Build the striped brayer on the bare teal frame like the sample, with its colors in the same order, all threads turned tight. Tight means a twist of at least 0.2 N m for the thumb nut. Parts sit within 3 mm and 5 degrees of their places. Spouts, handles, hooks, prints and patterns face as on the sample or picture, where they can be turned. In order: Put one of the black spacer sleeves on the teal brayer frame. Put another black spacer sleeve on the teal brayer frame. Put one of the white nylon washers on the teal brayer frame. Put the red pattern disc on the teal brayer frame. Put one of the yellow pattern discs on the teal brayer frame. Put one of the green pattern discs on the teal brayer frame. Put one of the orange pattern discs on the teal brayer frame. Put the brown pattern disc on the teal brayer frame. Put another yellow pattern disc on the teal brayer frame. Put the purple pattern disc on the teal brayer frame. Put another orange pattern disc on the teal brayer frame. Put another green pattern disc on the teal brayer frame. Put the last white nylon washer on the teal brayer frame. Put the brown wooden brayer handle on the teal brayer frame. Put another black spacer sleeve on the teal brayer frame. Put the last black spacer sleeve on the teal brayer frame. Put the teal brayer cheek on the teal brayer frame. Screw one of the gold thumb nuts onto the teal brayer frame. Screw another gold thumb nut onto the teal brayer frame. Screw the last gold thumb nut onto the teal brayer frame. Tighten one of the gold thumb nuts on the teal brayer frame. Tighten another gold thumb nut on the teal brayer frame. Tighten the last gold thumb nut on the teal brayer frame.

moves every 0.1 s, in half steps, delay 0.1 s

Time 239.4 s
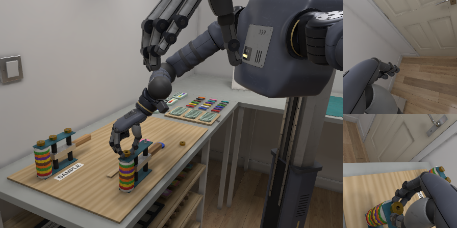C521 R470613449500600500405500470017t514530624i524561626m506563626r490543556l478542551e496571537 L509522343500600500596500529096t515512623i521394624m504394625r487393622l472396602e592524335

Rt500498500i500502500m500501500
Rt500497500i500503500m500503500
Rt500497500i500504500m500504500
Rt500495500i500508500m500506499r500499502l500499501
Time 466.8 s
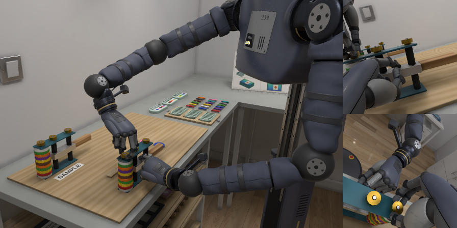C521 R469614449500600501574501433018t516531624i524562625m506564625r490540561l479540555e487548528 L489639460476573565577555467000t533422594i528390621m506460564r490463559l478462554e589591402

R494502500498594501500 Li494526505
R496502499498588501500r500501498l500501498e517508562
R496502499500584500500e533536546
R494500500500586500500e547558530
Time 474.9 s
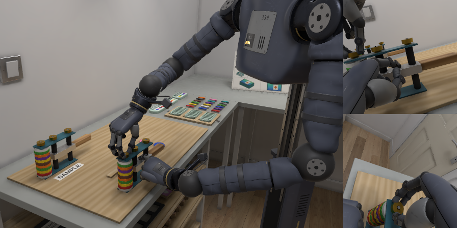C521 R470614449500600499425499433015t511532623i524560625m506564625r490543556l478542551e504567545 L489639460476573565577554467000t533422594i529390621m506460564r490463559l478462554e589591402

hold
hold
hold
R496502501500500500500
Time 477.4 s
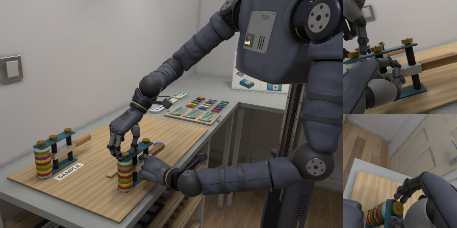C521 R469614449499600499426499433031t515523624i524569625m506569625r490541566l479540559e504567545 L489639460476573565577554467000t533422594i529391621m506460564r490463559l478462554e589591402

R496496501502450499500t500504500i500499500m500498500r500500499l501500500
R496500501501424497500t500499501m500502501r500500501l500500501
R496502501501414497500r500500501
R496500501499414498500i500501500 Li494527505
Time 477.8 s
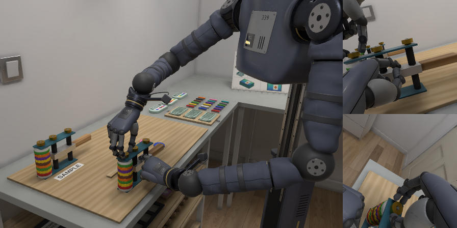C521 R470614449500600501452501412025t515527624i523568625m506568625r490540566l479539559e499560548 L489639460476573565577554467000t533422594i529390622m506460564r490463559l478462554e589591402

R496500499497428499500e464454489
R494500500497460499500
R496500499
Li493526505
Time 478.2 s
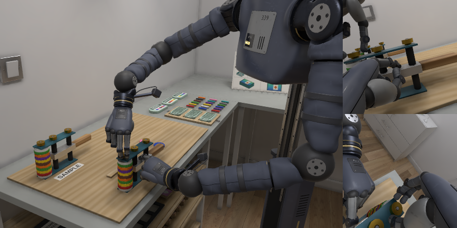C521 R469614449500600500499500400028t515525625i524569625m506569625r490540566l478539560e492551547 L489639460476572565577555467000t533422594i529390622m506460564r490463559l478462554e589591402

hold
Rt500506500i500496500m500495500
R496506499
R496508499t500506500i500496500m500495500
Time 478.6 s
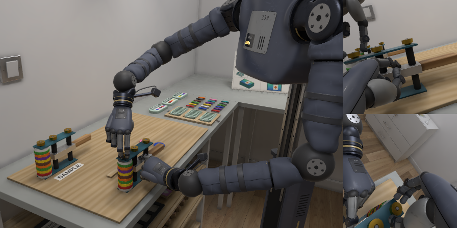C521 R469613449500600500499500400027t515527625i524568625m506568625r490540566l478539560e492551547 L489639460476573565577554467000t533422594i529390622m506460564r490463559l478462554e589591402

Rt499500500i500496501m500499500
R498504501500502500500i500496500
Rt501513497i499496499m500494498r500500499l500500499
Rt503527490i498491496m499488495r500500497l501500497 Li493526504
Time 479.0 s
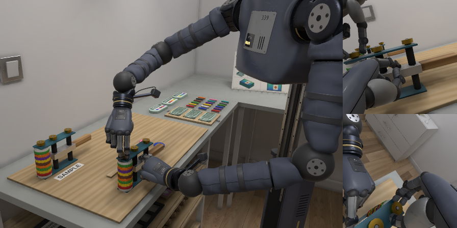C521 R469614449500600500499500400021t515528625i524564626m506565626r490540566l478539560e492552547 L489639460476573565577555467000t533422594i529390622m506460564r490463559l478462554e589591402

Rt504529489i498489496m499487495
R497502499500502500500t504528489i498488495m499486494r500500497l501501497
R497502499500504500500t504530488i498486495m500484493r500500497l501500497 Li494525505
R497502499500510500500t505533485i498484494m500483492r500500497l500500498
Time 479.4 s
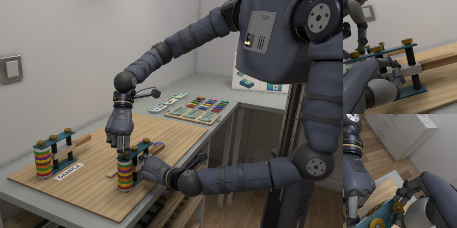C521 R469614450500600500498500400017t514532624i523563625m506564625r490540563l479539557e492552547 L489639460476573565577554467000t533422594i528391621m506460564r490463559l478462554e589591402

R496502499500522500500t506537482i498483493m499481491r500500497l500500498
R497502499500532500500r500500497l500500498
R497500499500538500500i496484494l500501498
R495500498500538500500t509536483r500501498l500501498
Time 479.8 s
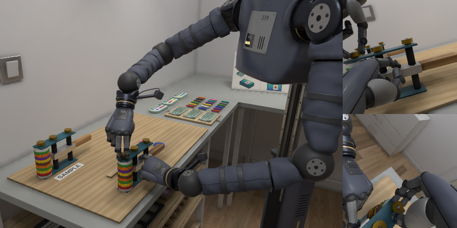C521 R469614450500600500484500401015t512533624i525561624m504563625r490540559l479540554e493553549 L489639460476573565577554467000t533422594i529390621m506460564r490463559l478462554e589591402

R495500498500538500500
R493500498500538500500t513536483r500501499l500501499
R496502499500538500500
R496500499500538500500r499501499l500501499
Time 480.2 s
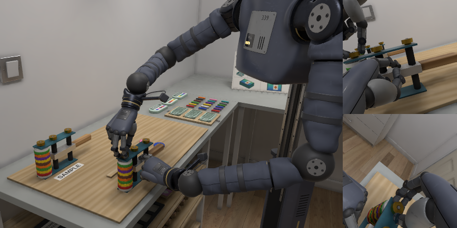C521 R469614449500600500458500409015t508533624i523562625m504563625r490541557l478541552e496557549 L489639460476573565577554467000t533422594i529390621m506460564r490463559l478462554e589591402

R499500498500536500500t514536483i497482493
R499500498500536500500t515536482i497481492m502485492r500501499e512520487
R497500499500538500500
R497500499500532500500t518535482r500501499
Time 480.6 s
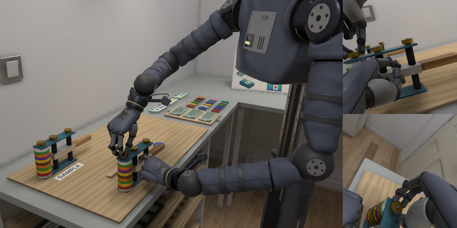C521 R469614450500600500436500423013t507534623i525563625m505561625r490542556l478542551e500562548 L489639460476573565577554467000t533422594i529390621m506460564r490463559l478462554e589591402

R499500498500518500500
Rt520535483i494481492m498483492
hold
Rt521536482i495480492
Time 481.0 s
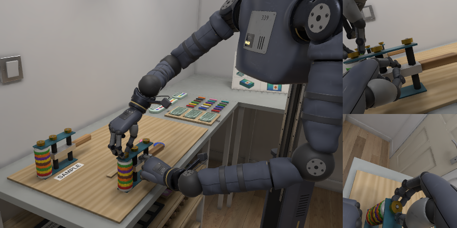C521 R469614450499600500426499433013t507534623i526562625m506562625r490543556l478542551e502565546 L489639460476573565577554467000t533422594i529390621m506460564r490463559l478462554e589591402

hold
Rt508522492i498489496m501490496 Li493526506
R496500499t499502500i499499500m500499500
Rt498499500i499502500m500501500
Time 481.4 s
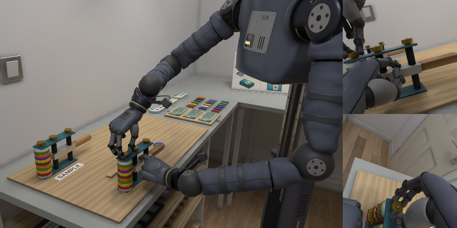C521 R469614450499600500426499433015t515532624i525562625m504562625r490543556l478542551e501565546 L489639460476573565577554467000t533422594i529390621m506460564r490463559l478462554e589591402

Rt499498500i499503500m500503500
Rt500498499i499504500m500504500
Rt500493499i499507500m500507500r500499502l500499501 Li494526505
Rt501493499m501504500r500499504l500498504
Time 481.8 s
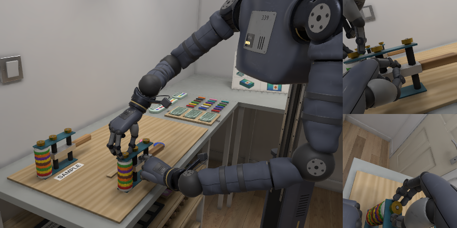C521 R469614449499600500425499433023t513529624i524567625m504566625r490543556l478542551e501565546 L489639460476573565577554467000t533422594i529390622m506460564r490463559l478462554e589591402

Rt501496500i500502500m502501500r500498507l501497504
Ri500498500r500499506l501499505
Rt501501501i500498500m501500500
Rr500500502l500500503 Li493525505
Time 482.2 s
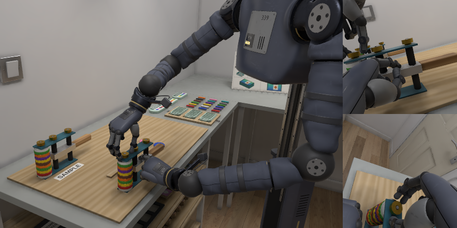C521 R469614449499600500425499433031t514523624i524570625m506569625r490540563l479539556e501565546 L489639460476573565577554467000t533422594i529390622m506460564r490463559l478462554e589591402

Rr500500502
Rr500500502l500500502
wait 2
R497486499
R498468501 L504524499
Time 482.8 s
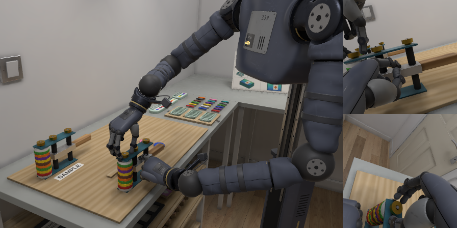C521 R469614449499600500425500433030t515524625i523569625m506569625r490541566l478539559e501565546 L489639460476573565577555467000t533422594i529390622m506460564r490463559l478462554e589591402

R496452508 L504516499
R498446520 L504506499
R500440542 L504496499i494524504
R504442566 L505492496
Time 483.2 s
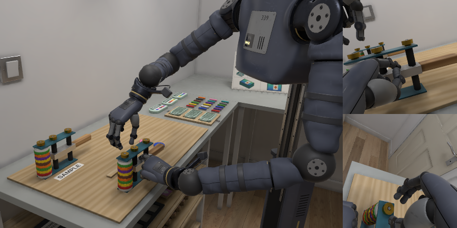C521 R469605451499600500425499433030t515524625i523569625m506569625r490541566l478539559e500562548 L489638460477573564578554467000t533422594i527393622m506460564r490463559l478462554e589591401

R506444578e504456577 L514494491i497520503
R506450578 L522498484i498515501
R505456568 L533504474
R504466554 L542506464i499504501
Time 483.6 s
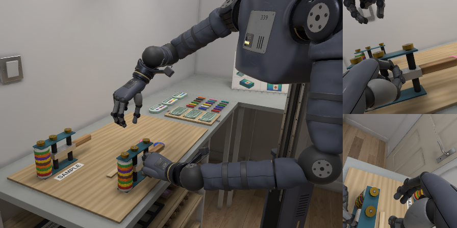C521 R470593467499600500425499433030t515524625i523569625m506569625r490541566l478539559e500553563 L491635459478574563578552466000t533422594i524406625m506460564r490463559l478462554e591589397

R503474537 L547502460i503491500
R503482527 L549498457i505480497
L552490456i504483496
R499498504 L556484455
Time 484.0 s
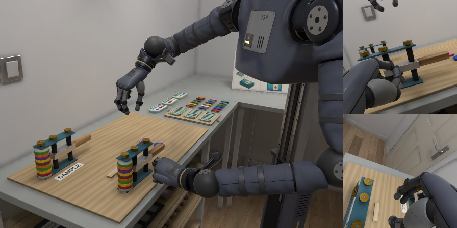C521 R471587476499600500425499433030t515524625i523569625m506569625r490541566l478539559e503548572 L501636451479575562579551465000t533422594i526402625m506460564r490463559l478462554e601587392

L553482458i501495498e551476465
L546484463e544478470
L532488472e533484480
L523492481e521488488
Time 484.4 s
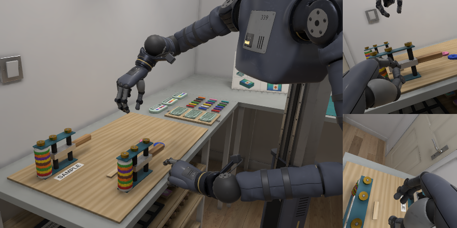C521 R471587476500600500425500433030t515524625i523569625m506569625r490541566l478539559e503548572 L511632443479575562579551465000t533422594i528391622m506460564r490463559l478462554e612583385

L512496492
hold
hold
hold
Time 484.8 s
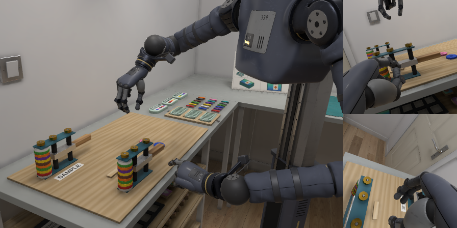C521 R471587476500600500425500433030t515524625i523569625m506569625r490541566l478539559e503548572 L515631439479575562579551465000t533422594i529391621m506460564r490463559l478462554e615581383

hold
hold
R503500501
hold
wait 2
